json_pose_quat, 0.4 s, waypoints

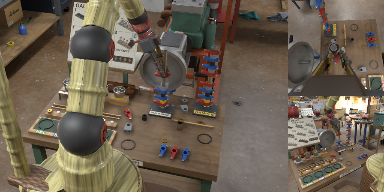R 700 10 993, 7 -43 -90, -99 -16 0, 25. Camera -550 -412 1806, 75 31 -59, 39 -92 2
{"arm": {"position": [0.700, 0.010, 0.993], "rotation": [0.143, 0.742, -0.633, 0.170], "gripper": 0.025}}

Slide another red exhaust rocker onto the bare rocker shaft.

{"arm": {"position": [0.700, 0.011, 0.944], "rotation": [0.146, 0.741, -0.632, 0.174], "gripper": 0.015}}
